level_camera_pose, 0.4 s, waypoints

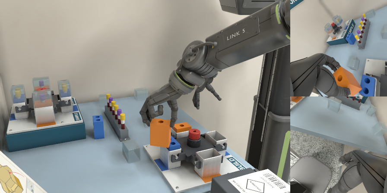R 272 449 1082, 38 90 -22, -92 39 0, 81, tips 13 -10 103, 18 89 104, 3 90 105, -11 90 102, -24 88 86. L 38 318 637, 0 100 -1, 96 0 -28, 45, tips 13 -9 104, 20 -67 105, 5 -66 105, -8 -34 48, -18 -34 43. Base. Camera 1287, 0 36 93, 100 0 0
R568612521538590478408539500081t500500500i500500500m500500500r500500500l500500500 L510580409500600499596500472045t500500500i500500500m500500500r500500500l500500500 B500500500

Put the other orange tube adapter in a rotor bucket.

L535579405500600500598500521031t501481497i499509499m500510497
